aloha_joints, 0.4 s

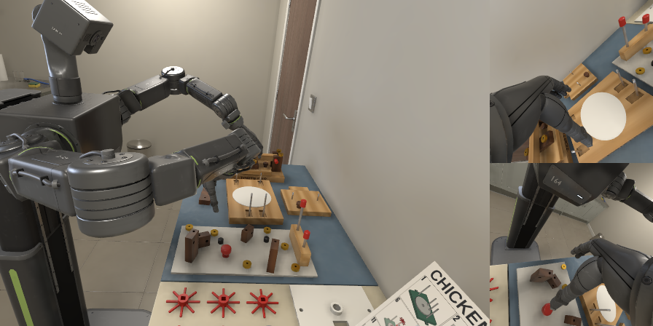R joints 107 43 -104 104 139 -77 -81, 405 -101 1081, -1 1 -100, -69 72 2, 81, tips 13 -11 103, 20 89 104, 5 90 105, -8 33 56, -18 33 50. L joints 122 59 -122 113 71 -58 61, 542 250 1073, 0 0 -100, -100 0 0, 81, tips 13 10 103, 18 -89 104, 3 -90 105, -11 -90 102, -24 -88 86. Torso joints 752. Base. Camera 443 -716 1469, 9 91 -41, 99 -6 10
[2.131, 1.024, -2.133, 1.976, 1.240, -1.016, 1.059, 1.00, 0.013, 0.010, 0.103, 0.018, -0.089, 0.104, 0.003, -0.090, 0.105, -0.011, -0.090, 0.102, -0.024, -0.088, 0.086, 1.867, 0.749, -1.812, 1.812, 2.425, -1.342, -1.412, 1.00, 0.013, -0.011, 0.103, 0.020, 0.089, 0.104, 0.005, 0.090, 0.105, -0.008, 0.033, 0.056, -0.018, 0.033, 0.050, 0.752, 0.000, 0.000, 0.000]

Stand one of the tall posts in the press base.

[2.131, 1.025, -2.133, 1.976, 1.241, -1.015, 1.059, 1.00, 0.013, 0.010, 0.103, 0.018, -0.089, 0.104, 0.003, -0.090, 0.105, -0.011, -0.090, 0.102, -0.024, -0.088, 0.086, 1.905, 0.728, -1.854, 1.809, 2.440, -1.341, -1.447, 1.00, 0.013, -0.010, 0.103, 0.020, 0.089, 0.104, 0.005, 0.090, 0.105, -0.009, 0.034, 0.056, -0.017, 0.033, 0.050, 0.751, 0.000, 0.000, 0.000]
